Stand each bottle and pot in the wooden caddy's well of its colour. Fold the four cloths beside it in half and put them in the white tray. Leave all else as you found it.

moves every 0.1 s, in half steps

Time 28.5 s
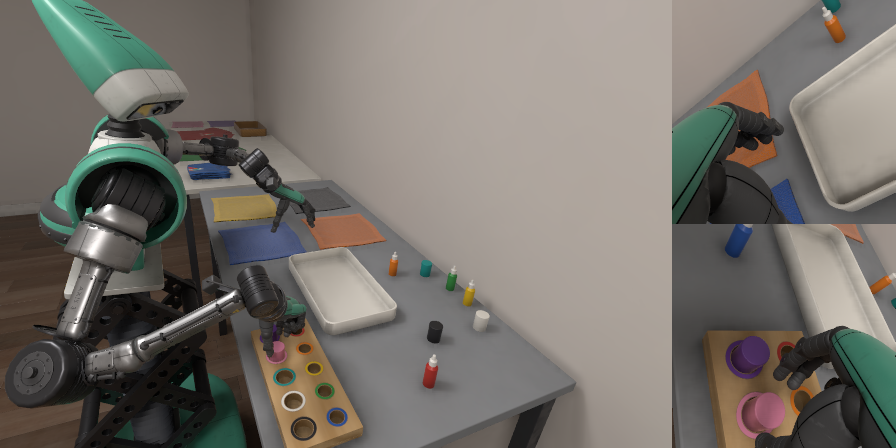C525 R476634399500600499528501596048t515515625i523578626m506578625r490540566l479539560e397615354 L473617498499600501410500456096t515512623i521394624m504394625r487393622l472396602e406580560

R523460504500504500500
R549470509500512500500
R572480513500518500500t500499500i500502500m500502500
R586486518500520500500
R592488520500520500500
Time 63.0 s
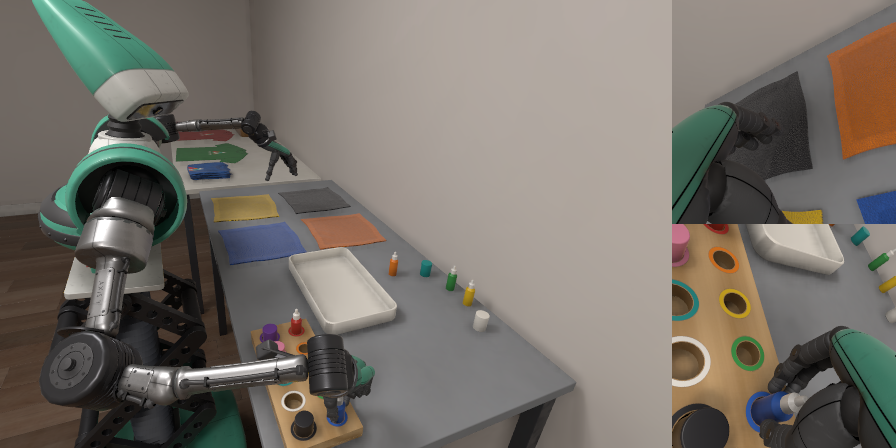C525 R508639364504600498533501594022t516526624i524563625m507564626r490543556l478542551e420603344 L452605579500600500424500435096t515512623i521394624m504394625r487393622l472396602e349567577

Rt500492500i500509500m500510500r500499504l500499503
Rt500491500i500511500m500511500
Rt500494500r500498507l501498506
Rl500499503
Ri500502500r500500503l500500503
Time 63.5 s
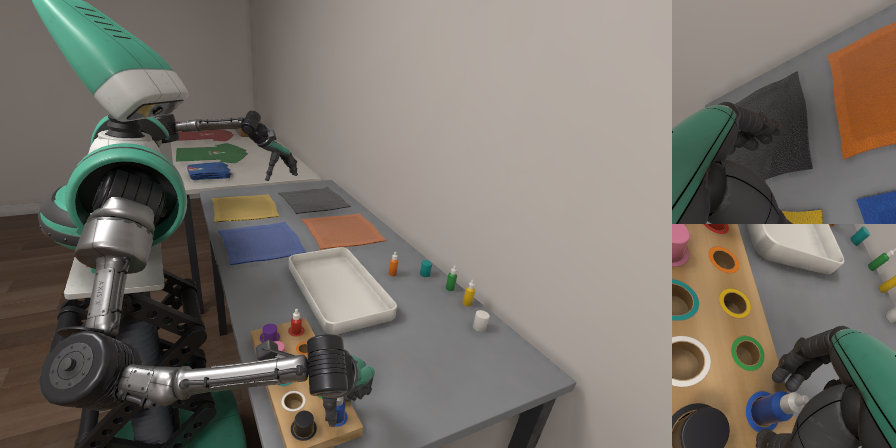C525 R508639364504600498533500594043t515518624i524575625m507575626r490540563l478540556e420603344 L452605579500600500424500435096t515512623i521394624m504394625r487393622l472396602e349567577

Rr500500502l500500502
Rr500500502
hold
Rr500500501l501500501
Rr500500501
hold
R500496500l500499501
R500488500
R500474500
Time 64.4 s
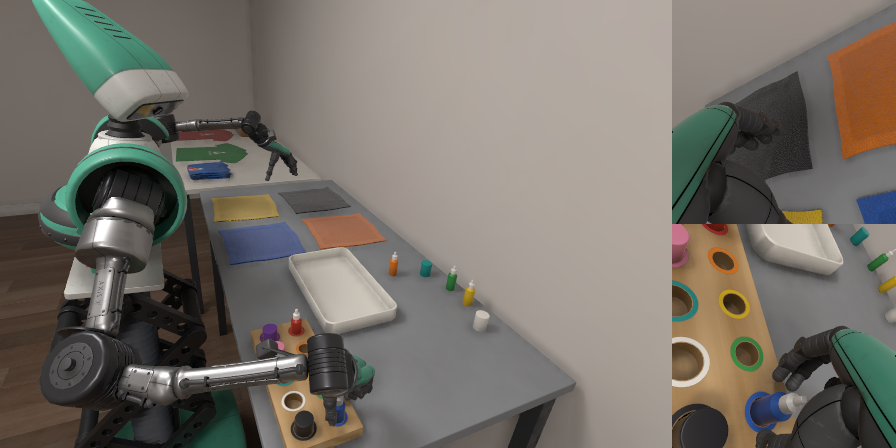C525 R508638364504600498533500594043t515518624i524576625m507576626r490540566l479539560e420603344 L452605579500600500424500435096t515512623i521394624m504394625r487393622l472396602e349567577

R500458500
R500448503
R503446505
R507454519
R515464543501504501500
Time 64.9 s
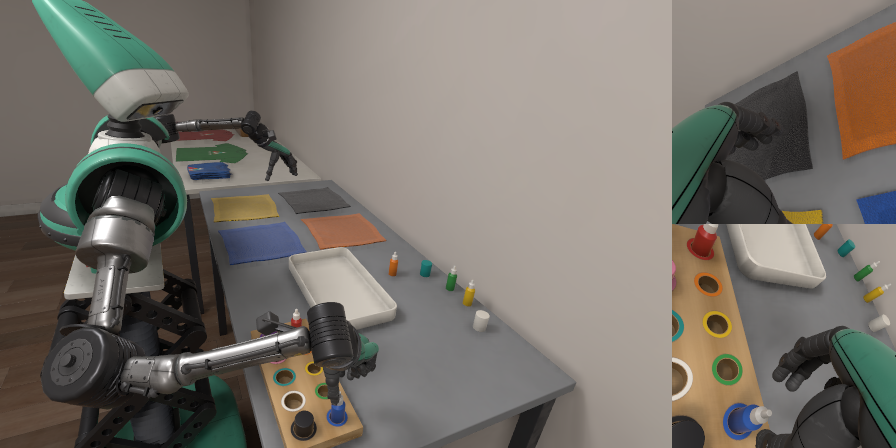C525 R509626365504600498533500594043t515518624i524576625m507576626r490540566l479539560e423600343 L452605579500600500424500435096t515512623i521394624m504394625r487393622l472396602e349567577

R524478567501506501500
R529486582501506501500e528480496
R532492590501508501500
R534494594501508501500
R534494594501508499500
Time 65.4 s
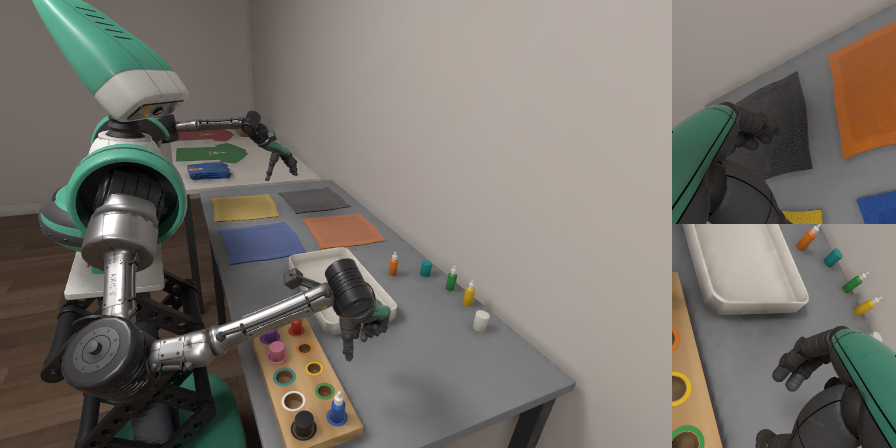C525 R516621388502600499539501592043t515518624i524576625m507576626r490540566l479539560e432594342 L452605579500600500424500435096t515512623i521394624m504394625r487393622l472396602e349568577

R532494596501508499500
R532494590503506500500
R527494578503506500500e545438500
R525494568503506500500e546428503
R522496560501506499500t500498500i500502500m500502500e540456512
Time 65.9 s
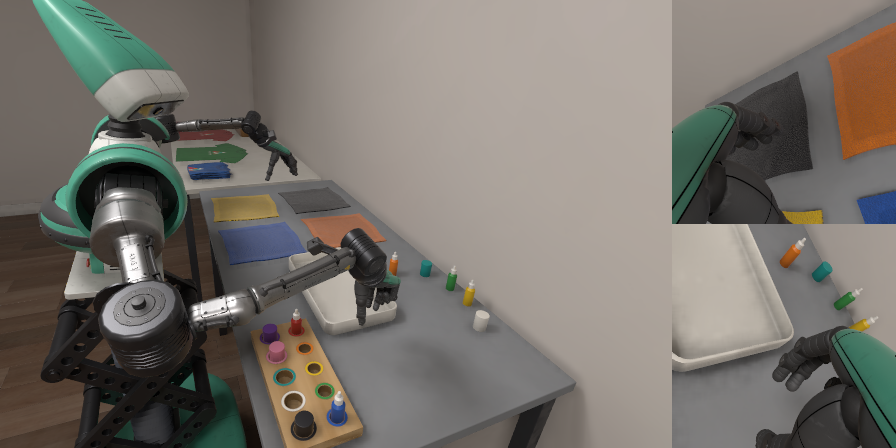C525 R522620408500600499543501590043t515518624i524576625m507576626r490540566l479539560e445579343 L452605579500600500424500435096t515512623i521394624m504394625r487393622l472396602e349568577

R523496553501506499500e535510524
R521496554503504500500e533548535
R520498556503504500500e533554541
R525496568501506499500
R529500585500506500500
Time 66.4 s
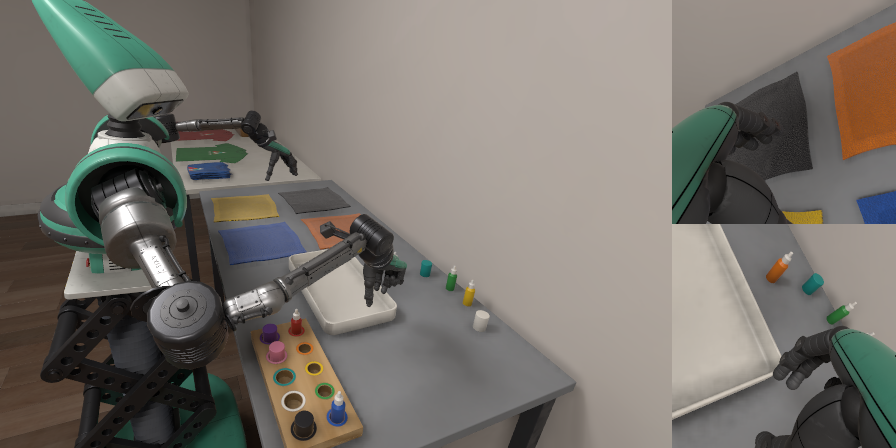C525 R528619425500600500548500588047t515516624i524578625m507578626r490540566l479539560e454588353 L452605579500600500424500435096t515512623i521394624m504394625r487393622l472396602e349567577

R532500596500508500500
R531502597501508499500
R532504596500508497500
R531506595500508497500
R531506595500508497500
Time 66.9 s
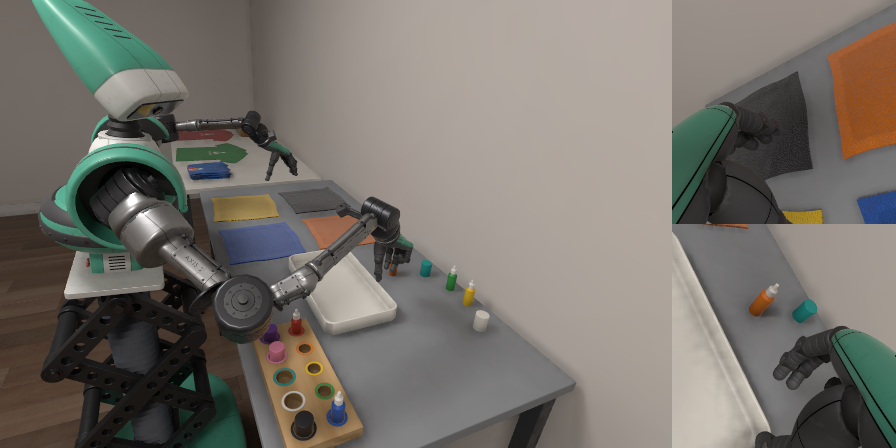C525 R536620451499600500554501584047t515516624i524578625m507578626r490540566l479539560e467596375 L452605579500600500424500435096t515512623i521394624m504394625r487393622l472396602e349567577

R531508595501506499500
R531508595501506499500
R531508595500508497500
R534506594500508497500
R532508593501508499500
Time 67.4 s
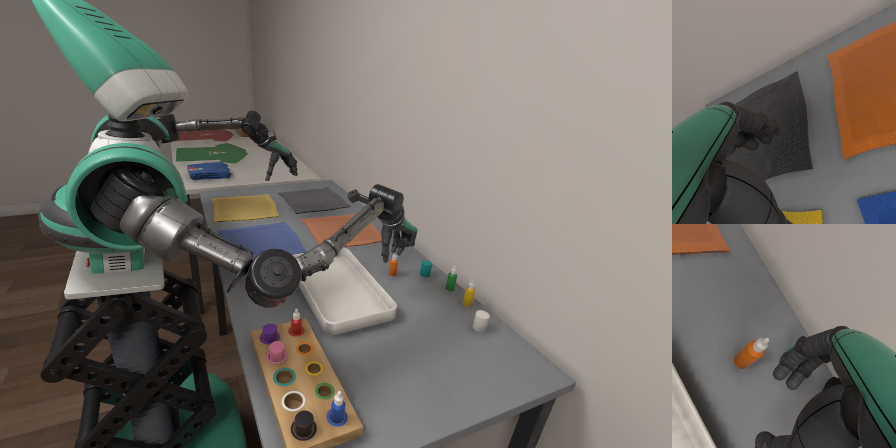C525 R544622477499600500559501581047t515516624i524578625m507578626r490540566l479539560e474596399 L452605579500600500424500435096t515512623i521394624m504394625r487393622l472396602e349567577

R529510588501508499500
R527514578500508497500
R520522556500506497500
R512530532
R506538511
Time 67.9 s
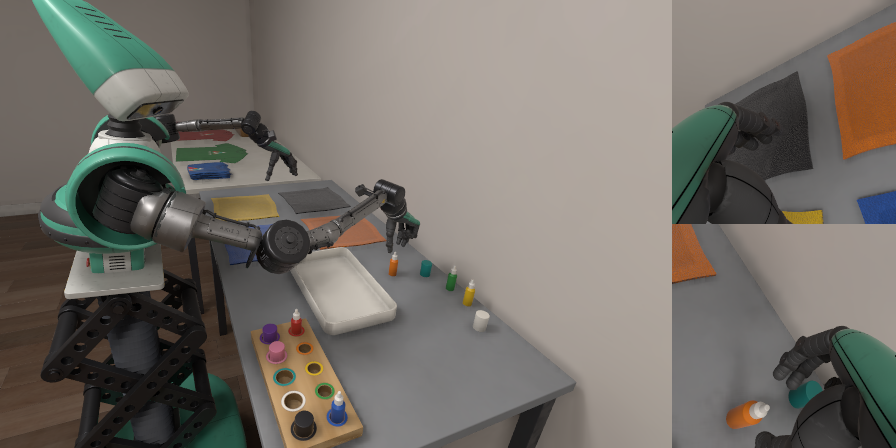C525 R550626495500600499563501578047t515516624i524578625m507578626r490540566l479539560e476591418 L452605579500600500424500435096t515512623i521394624m504394625r487393622l472396602e349567577

R501540501
R500542497
R500540497
R499538499
R500532500
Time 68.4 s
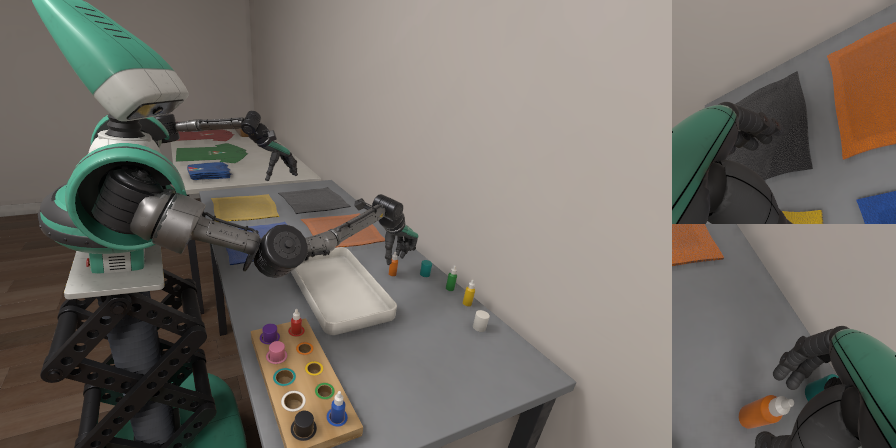C525 R550637495500600500563500577047t515516624i524578625m507578626r490540566l479539560e474594419 L452605579500600500424500435096t515512623i521394624m504394625r487393622l472396602e349567577

R500522500
R500514500
hold
hold
hold
Rt500506500i500495500m500494500
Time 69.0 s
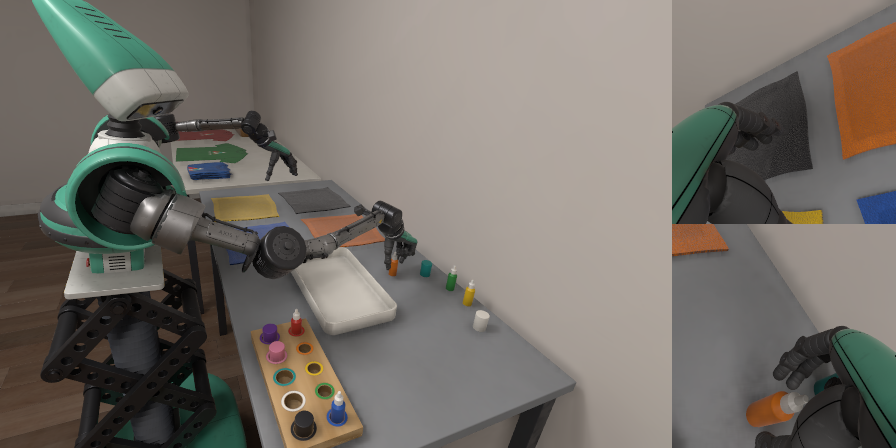C525 R550640495500600500563500577047t515516624i524578625m507578626r490540566l479539560e473595419 L452605579500600500424500435096t515512623i521394624m504394625r487393622l472396602e349567577

hold
Ri500495500m500494500
Rt500504500i500495500m500494500
Rt500504500i500496500m500494500
Rt500504500i500496500m500494500
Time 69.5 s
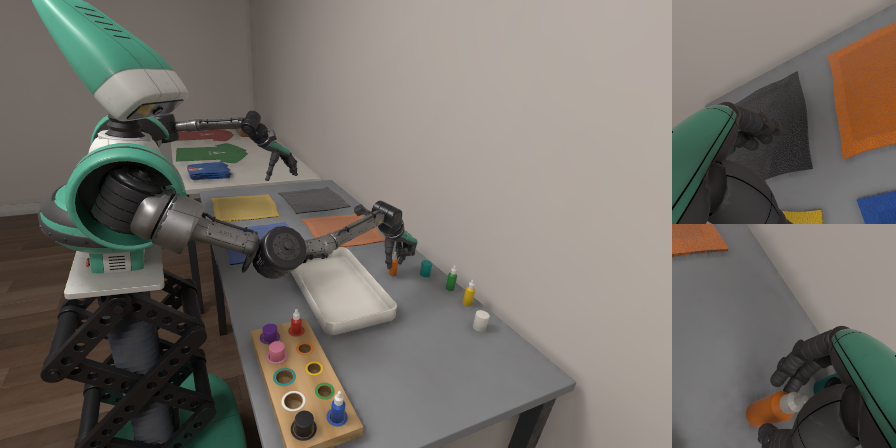C525 R550640495500600500563500577031t516523625i524570625m507568626r490540566l479539560e473595419 L452605579500600500424500435096t515512623i521394624m504394625r487393622l472396602e349567577

Rt499504500i500496500m500494500
Rt499505500i500496500m500494500
Rt500505500i500496500m500494500
Rt500500499i500496500m500499499
R499500499t500500499i500496500
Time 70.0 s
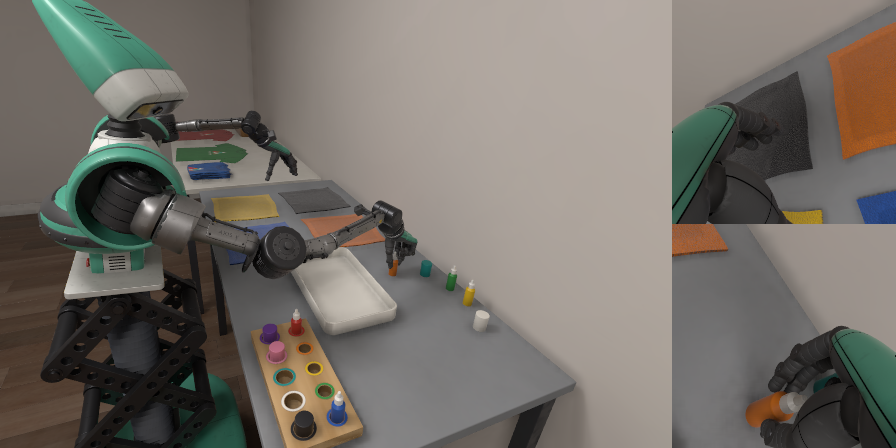C525 R550640495500600500563500577021t515527625i524564625m507562627r490540566l479539560e473595419 L452605579500600500424500435096t515512623i521394624m504394625r487393622l472396602e349567577

Ri500495500
Ri500495500
Rt500502500i499500500m500499500
Rt501509499i499498499m499496499r500500499l500501499
Rt501514497i499496498m499494498r500500497l501500497
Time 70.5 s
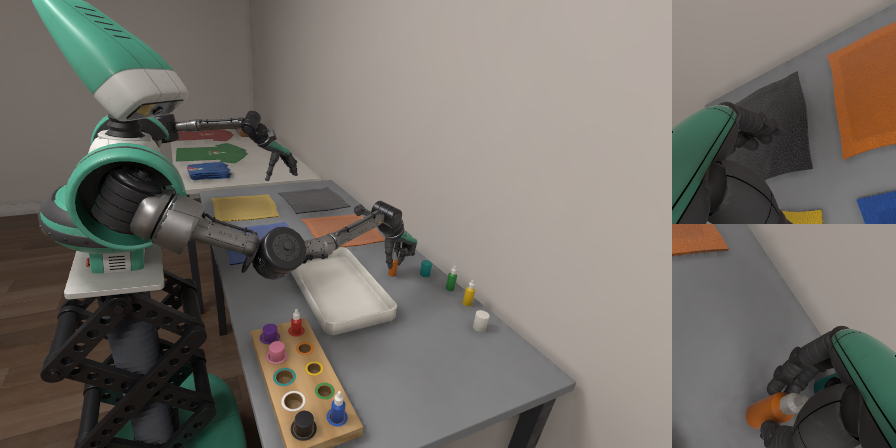C525 R550640495500600500563500577020t515527624i524561626m506562625r490540566l478539560e473596419 L452605579500600500424500435096t515512623i521394624m504394625r487393622l472396602e349567577

Rt501515496i499493497m500493497l501500497
Rt501512497i499493498r500500497l501501497
Rt501509498i499494499m500494498r500500497l501501497
Rr500500497
Rr500500497l500500498
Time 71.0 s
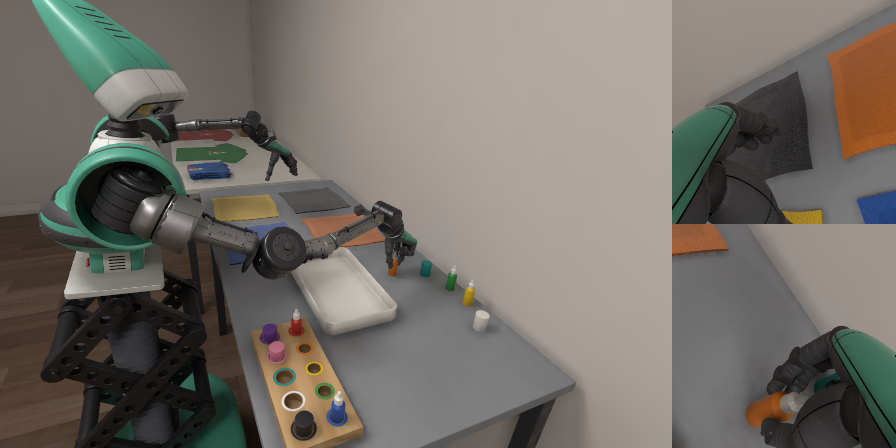C525 R550640495500600500563500577018t515528624i524560626m506561625r490540561l479540555e473596419 L452605579500600500424500435096t515512623i521394624m504394625r487393622l472396602e349567577

R500496500t500510497r500500497l500500498
R500488500
R500474500r500501498l500501498
R500460500
R498450496
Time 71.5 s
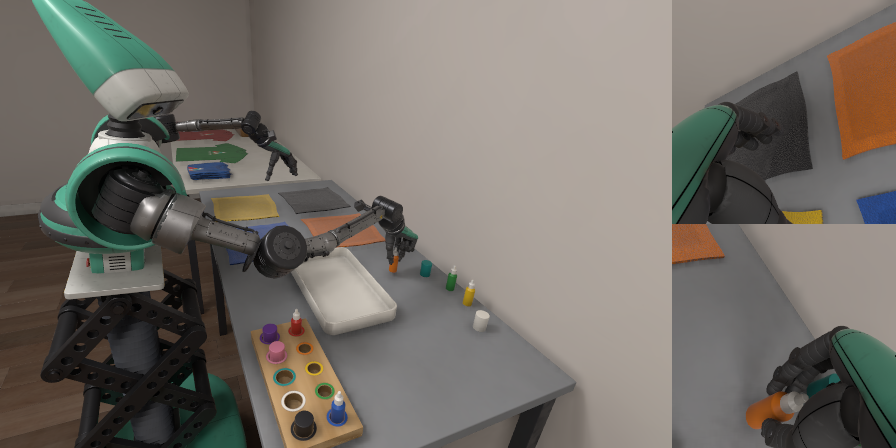C525 R550635495500600500563500577018t515528624i524560626m506561625r490541557l479541552e474594419 L452605579500600500424500435096t515512623i521394624m504394625r487393622l472396602e349567577

R495448490r499501499l500501499
R487452475e508496464
R473462455501496501500e502508438
R462474437t501511498r500501499e496520421
R456480426500494503500t501513497i499494498m500494498e489522413
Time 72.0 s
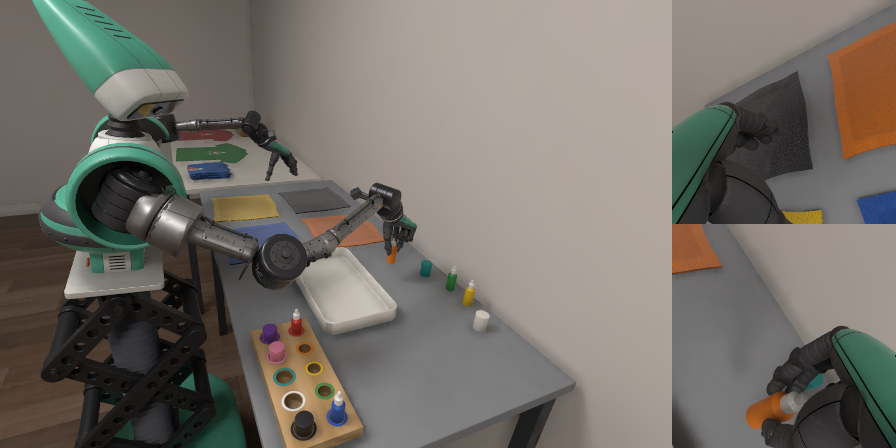C525 R545624486501600500562499578018t515528624i524560626m506561625r490542556l478542551e475595406 L452605579500600500424500435096t515512623i521394624m504394625r487393622l472396602e349567577

R452484422499494501500t501514496i499493497m500493497r500501499
R452486419499494501500t501515496
R452488419500494503500
R449494419500494503500i498493498
R449498419500492503500
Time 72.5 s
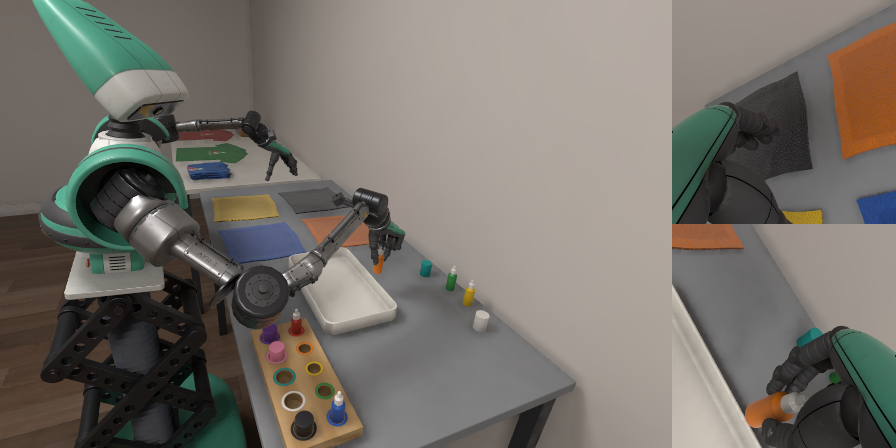C525 R533621465501600500558499581017t515528624i524560625m507561625r490543556l478542551e469599382 L452605579500600500424500435096t515512623i521394624m504394625r487393622l472396602e349568577

R449500419500492503500
R450500421500494503500
R449500419499494501500
R450500418499494501500
R450500418500494503500
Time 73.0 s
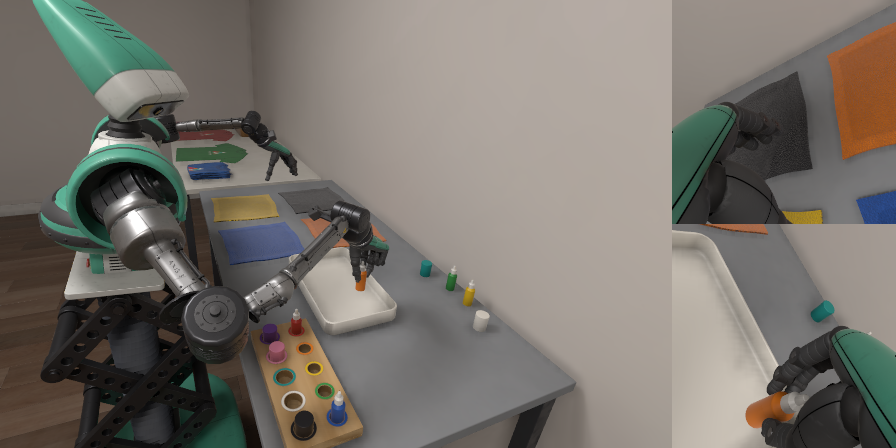C525 R520621443501600500553499585018t515528624i524560625m507561625r490543556l478542551e457593358 L452605579500600500424500435096t515512623i521394624m504394625r487393622l472396602e349568577

R453500426500494503500
R464500444500494503500
R472500456e469400454
R475500465500496503500t501512497i499494498e477352463
R471500463499494501500t501511498m499494498e481314488 Le500496500
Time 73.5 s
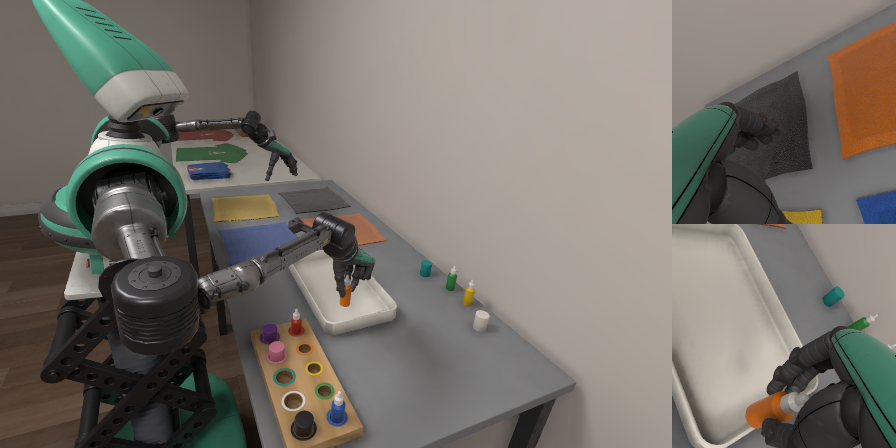C525 R512621430500600500550500587018t515528624i524560625m507561625r490543556l478542551e447567343 L452605579500600500424500435096t515512623i521394624m504394625r487393622l472396602e349568577

R464502447500496500500t501512497
R452504430500496500500t502514496m499493497
R443514422501496501500t502515496i498493498
R445516429501496501500
R450522442501496501500
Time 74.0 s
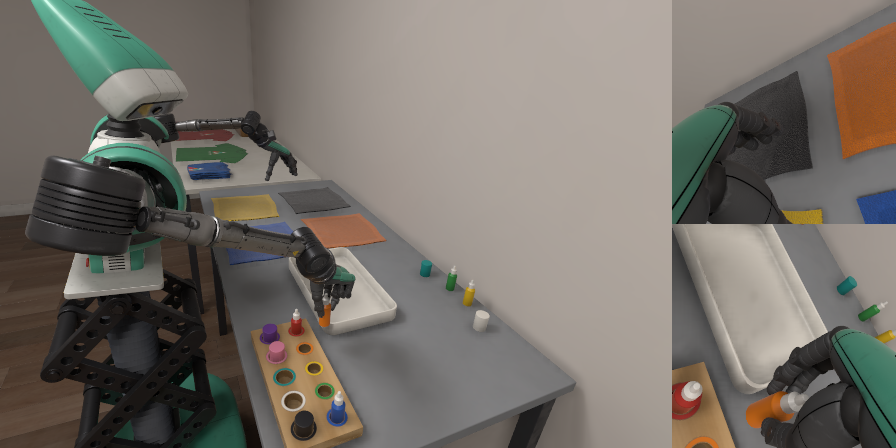C525 R499624412500600500546500589017t515528624i524560626m506561625r490543556l478542551e433538341 L452605579500600500424500435096t515512623i521394624m504394625r487393622l472396602e349567577

R458524457t501514496
R469526475499498501500t501512497i499493498m500494498
R479526487t500510498i499494498m500495498
R484524494
R489520498
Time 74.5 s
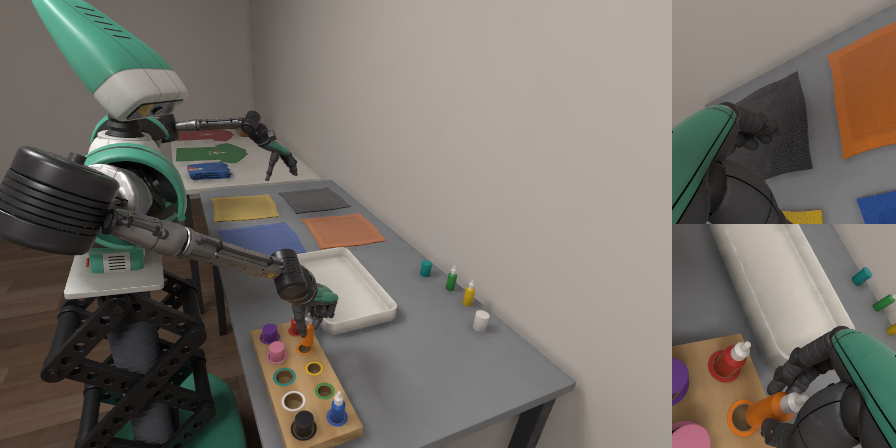C525 R491631405500600500545500589018t515528625i524560625m506561625r490543556l478542551e427537340 L452605579500600500424500435096t515512623i521394624m504394625r487393622l472396602e349567577

R493514499i499495498
R496508499
hold
hold
R499500501
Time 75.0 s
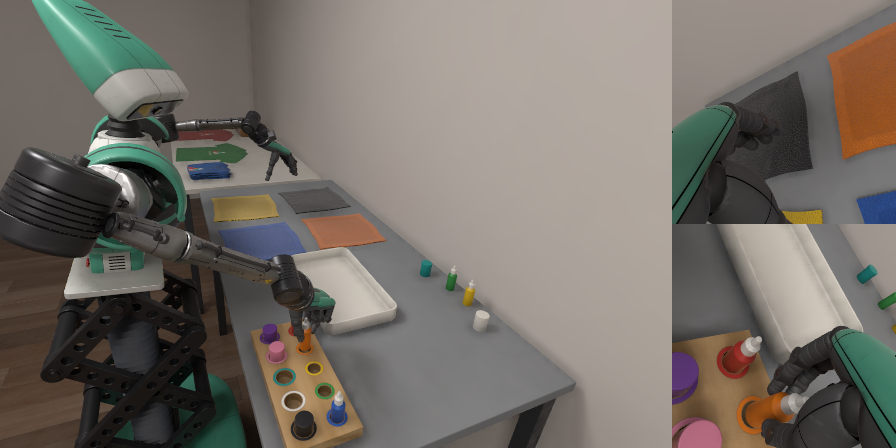C525 R490633405500600500545500590018t515528625i523560625m506561625r490543556l478542551e428537340 L452605579500600500424500435096t515512623i521394624m504394625r487393622l472396602e349567577

R499502501497500497500
R499504504497500495500
R500504503
R499504501500500497500
R500506500
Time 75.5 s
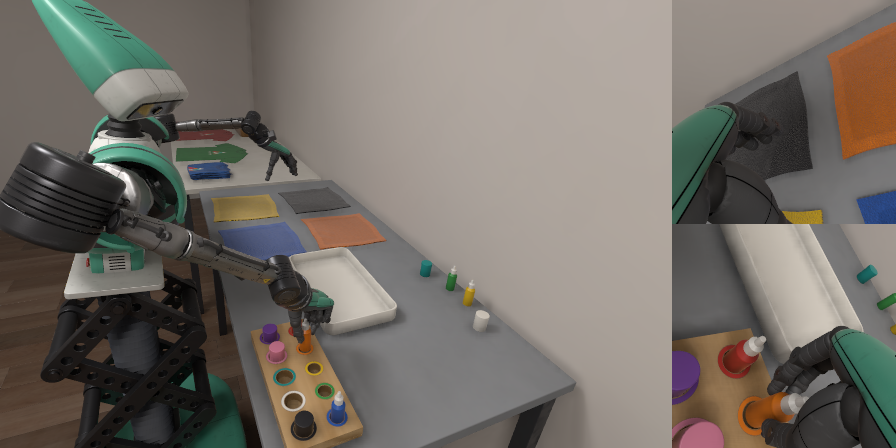C525 R490634406503600498545500590018t515528625i523560625m506561625r490543556l478542551e429536340 L452605579500600500424500435096t515512623i521394624m504394625r487393622l472396602e349567577

R500508500
R500510500
R500512500
R500512500
R500512500
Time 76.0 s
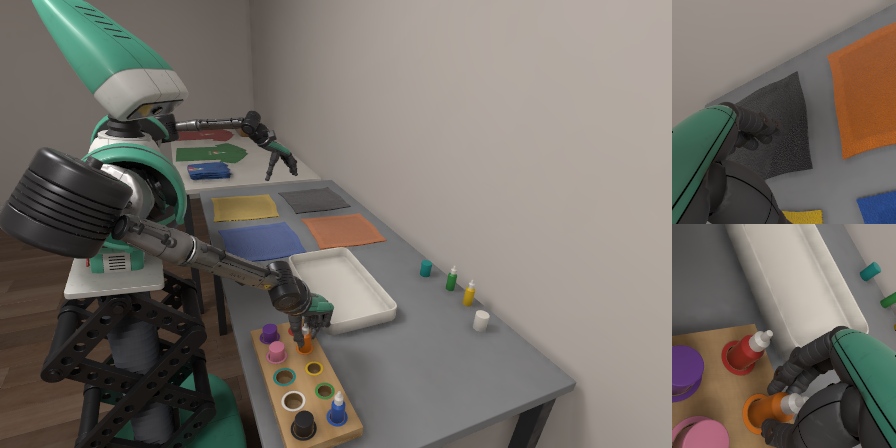C525 R490637406503600498545500589018t515528625i523560625m506561625r490543556l478542551e430538340 L452605579500600500424500435096t515512623i521394624m504394625r487393622l472396602e349567577

R500510500
R500508500
hold
hold
hold
Rt500505499i500498500m500497499
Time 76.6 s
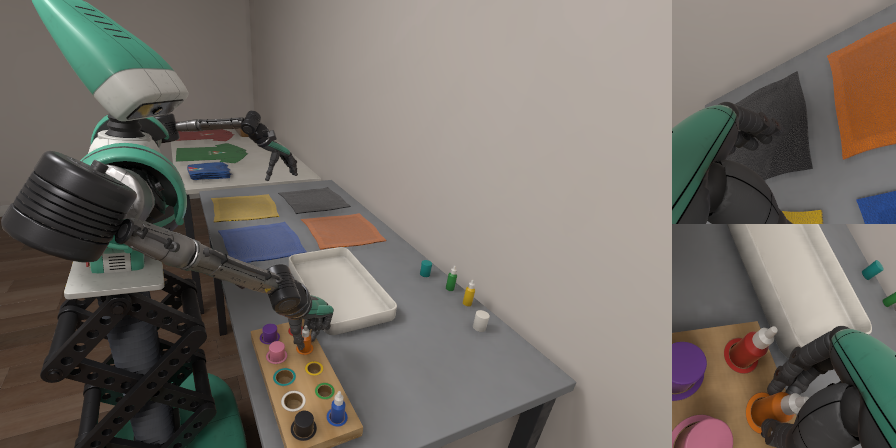C525 R490639406503600499545500589018t515528625i523560625m506561625r490543556l478542551e431539340 L452605579500600500424500435096t515512623i521394624m504394625r487393622l472396602e349567577

Rt500499500i500499500m500499500
Ri500501500m500501500
Rt500499500i500502500m500502500
Rt500499500i500503500m500503500
Rt500497500i500503500m500503500
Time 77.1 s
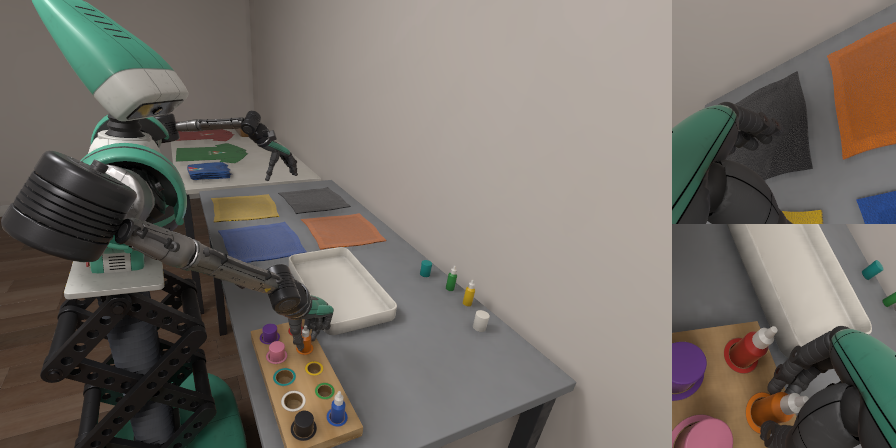C525 R490639406503600498545500589022t514525625i524563626m506563626r490543556l478542551e431539340 L452605579500600500424500435096t515512623i521394624m504394625r487393622l472396602e349567577

Rt500493500i500509500m500510500r500499504l500499503
Rt501492500i500512500m500512500
Rt501495500r500497504l501498506
Rr500499505l500499503
Rr500499505l500500503
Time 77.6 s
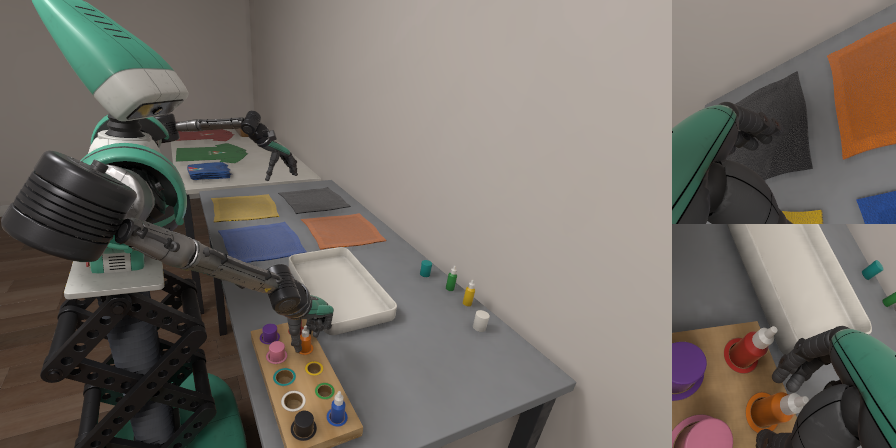C525 R490639406503600498545500589043t515518625i524575626m506576626r490540561l478540556e431539340 L452605579500600500424500435096t515512623i521394624m504394625r487393622l472396602e349567577

Rm501500500r500500504l500500502
hold
hold
Rr500500501l501500501
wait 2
R499492499l500499501
R499482499
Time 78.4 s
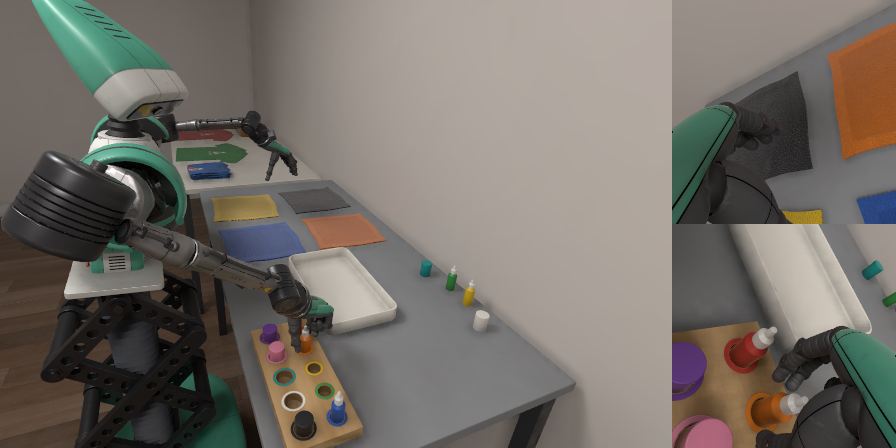C525 R490638406503600498545500589043t515518625i524575626m507576626r490540566l479539559e431538340 L452605579500600500424500435096t515512623i521394624m504394625r487393622l472396602e349567577

R500466500
R500454503
R504446501
R511446502
R533456505501508501500e505488507
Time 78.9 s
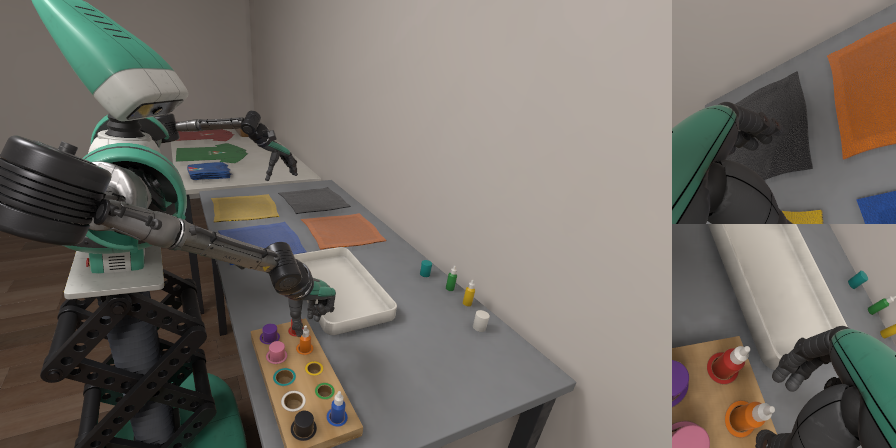C525 R491626406503600498545500590043t515518625i524575626m507576626r490540566l479539560e425534340 L452605579500600500424500435096t515512623i521394624m504394625r487393622l472396602e349567577

R557470508500516503500t500498500i500502500m500502500
R579480511500520503500
R591486515501522501500
R599488516501524501500e563522516
R599488516501524499500t500498500i500502500m500502500e563528519
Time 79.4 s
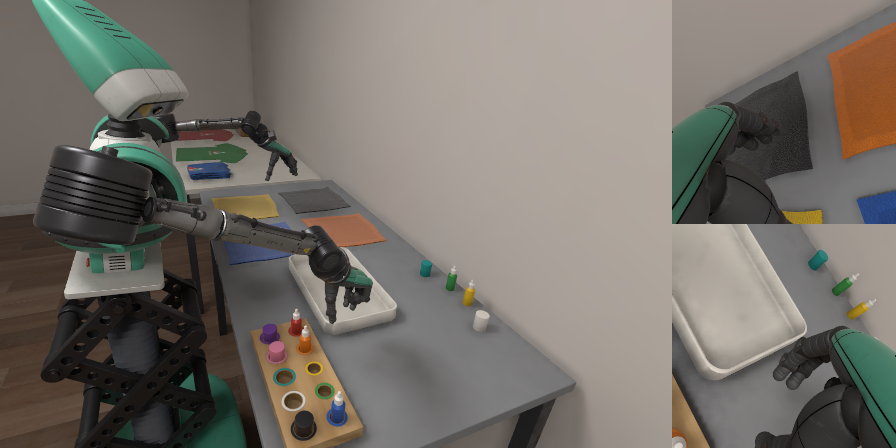C525 R511620410500600499560501580047t515516625i524577626m507578626r490540566l479539560e438537344 L452605579500600500424500435096t515512623i521394624m504394625r487393622l472396602e349567577

R596490519501526499500e561532519
R594492517501526499500e562526526
R593498519500528500500e566498546
R593502522500530497500e569472567
R594504527500532497500
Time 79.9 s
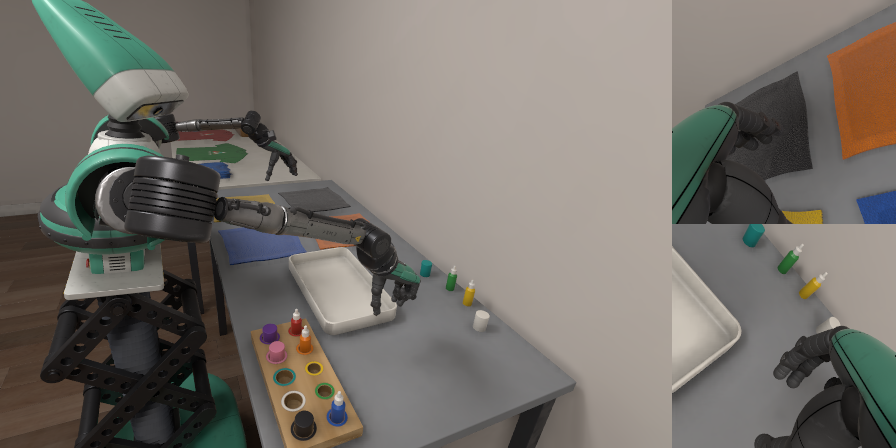C525 R536619415499600500578501563050t515514625i524579626m507579626r490540566l479539560e455539354 L452605579500600500424500435096t515512623i521394624m504394625r487393622l472396602e349568577

R597504530500534497500
R597506530500534497500
R597506530498532496500
R589504529498530496500
R579504525500528497500t500499500i500501500m500501500
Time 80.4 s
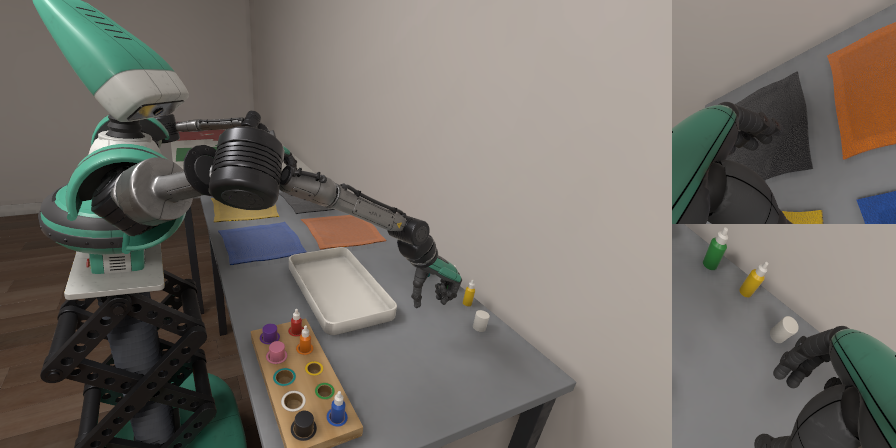C525 R561621423499600500593501537050t515514625i524579626m507579626r490540566l479539560e471537378 L452605579500600500424500435096t515512623i521394624m504394625r487393622l472396602e349567577

R558502519500520497500
R538500512500512497500
R517500505
R506500500500502497500
hold
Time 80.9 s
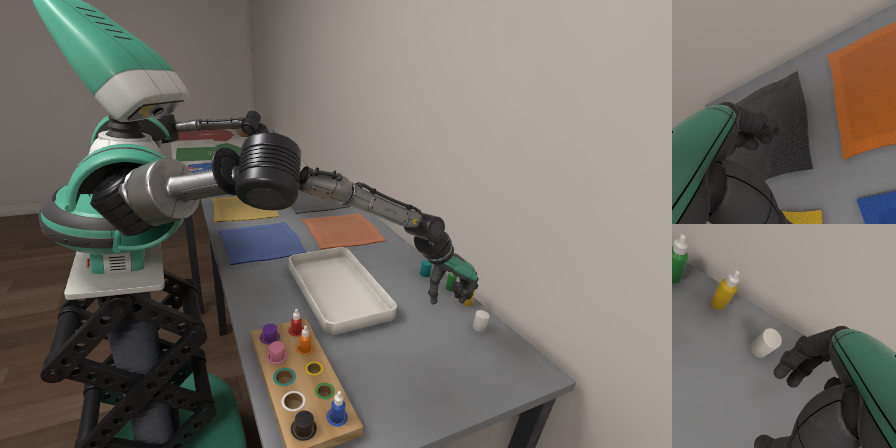C525 R570621426500600500596500527052t515513625i524580625m507580626r490540566l479539560e476541387 L452605579500600500424500435096t515512623i521394624m504394625r487393622l472396602e349567577

R500498500
hold
R500498500 L500498500
R500496500e499496504 Le500504500
Re499500501 L499496499e501512501
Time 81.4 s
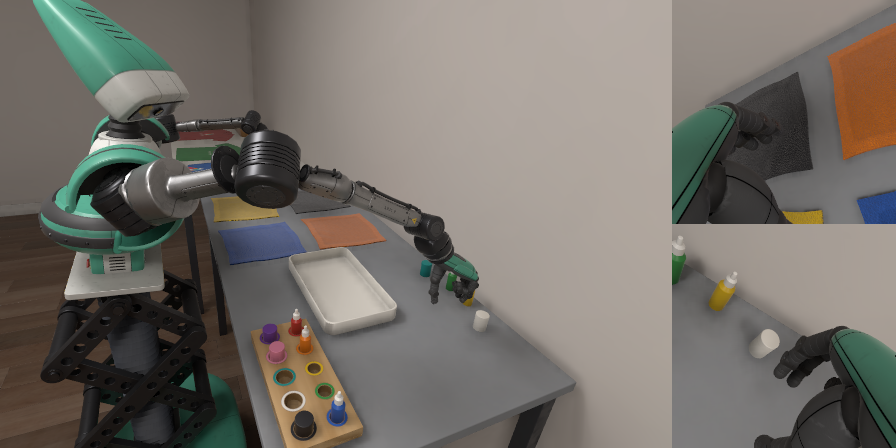C525 R570621426500600500596500527052t515513625i524580625m507580626r490540566l479539560e475540387 L452604579500600500424500435096t515512623i521394624m504394625r487393622l472396602e349568577

Re497508497 Le503520503
R500498500e497512492 Le504528504
Re497514492 Le507532504
Re495514490 L500496500e509530505
Re495520490 Le510534507
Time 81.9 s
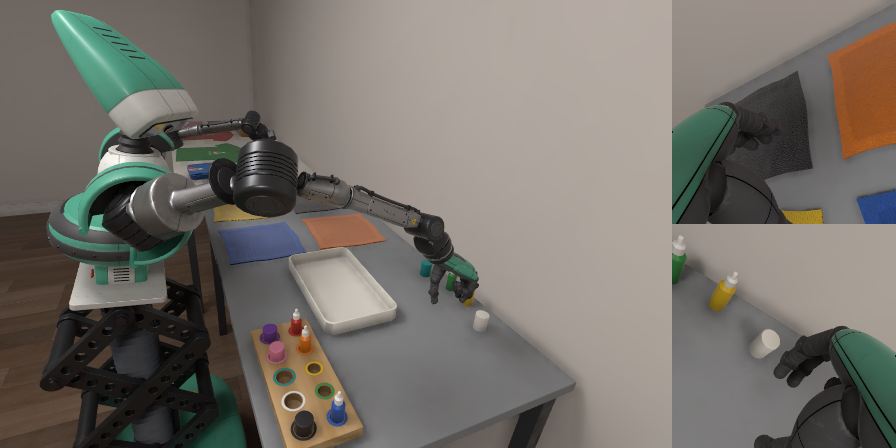C525 R570621426500600500596500527052t515513625i524580625m507580626r490540566l479539560e475544386 L452605579500600500424500435096t515512623i521394624m504394625r487393622l472396602e351575578

Re495522490 Le513538506
Re495526490 L500498500e515542508
Re495526490 Le517544508
R500498500e497526492 L499498501e516540506
Re498524493 L500500500e516534506
